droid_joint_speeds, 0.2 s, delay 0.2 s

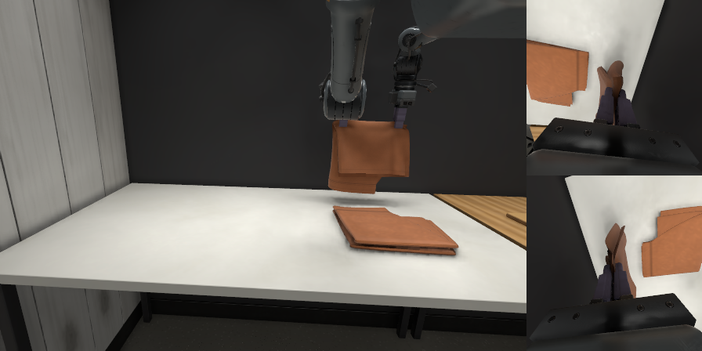R joints 96 9 -112 62 -71 11 54, 617 -87 322, 9 0 -100, -100 -1 -9, 8. L joints 37 -8 -10 79 -4 -111 -73, 613 116 322, 9 0 -100, 100 2 9, 10. Torso joints 587. Base. Camera -417 344 380, 96 6 -26, 7 -100 2

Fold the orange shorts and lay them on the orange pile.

[-0.09, 0.13, -0.02, 0.26, 0.27, -0.43, 0.14, 0.98, -0.17, 0.10, -0.13, 0.11, -0.01, 0.39, 0.09, 0.94, 0.000, 0.000, 0.000, 0.00]
